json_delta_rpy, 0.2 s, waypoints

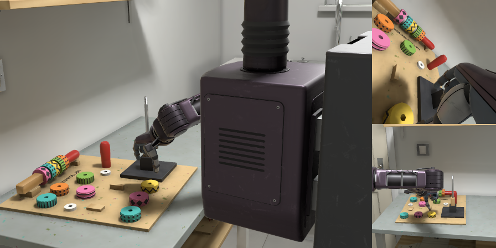R 504 -324 85, 17 -24 -96, 95 -23 23, 41, tips 13 2 105, 13 76 105, 5 37 62, -8 34 56, -18 33 50. Base. Camera -188 607 541, 50 -82 -29, -86 -51 -2

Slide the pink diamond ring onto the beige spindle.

{"arm": {"position": {"x": -20.4, "y": 15.2, "z": -9.4}, "rotation": {"roll": 17.1, "pitch": -3.5, "yaw": -8.1}, "thumb": {"thumb_x": -0.1, "thumb_y": 0.0, "thumb_z": 0.0}, "index": {"index_x": 0.0, "index_y": 0.3, "index_z": 0.8}, "middle": {"middle_x": 0.0, "middle_y": 0.0, "middle_z": -0.7}, "ring": {"ring_x": 0.0, "ring_y": 0.0, "ring_z": 0.1}, "little": {"little_x": 0.7, "little_y": 0.4, "little_z": -1.3}}, "base": {"forward": -0.4, "left": 0.0, "turn_left": 0.0}}
